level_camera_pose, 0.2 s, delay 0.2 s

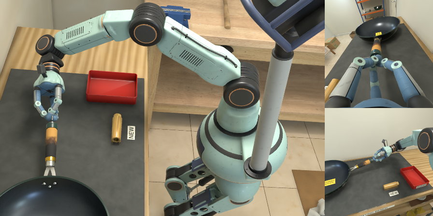R -222 965 856, 13 26 -96, -76 64 7, 3, tips 0 0 143, -10 6 140, -13 -11 145. Base. Camera 1102, 9 72 69, 99 -13 0
R444741464513526404424564507003t500500500i500500500m500500500 B500500500

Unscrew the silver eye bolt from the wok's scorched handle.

R444741466514526404425566507019t500512492i492484490m531501483
